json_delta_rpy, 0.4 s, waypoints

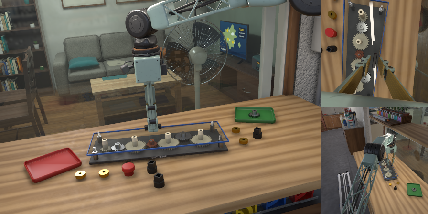R 707 787 68, 0 0 -100, 98 -19 0, 32. Base. Camera -226 977 495, 91 -22 -36, -26 -96 -7

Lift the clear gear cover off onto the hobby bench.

{"arm": {"position": {"x": 0.2, "y": -0.1, "z": -0.2}, "grip": 0.00}, "base": {"forward": 0.0, "left": 0.1, "turn_left": 0.0}}
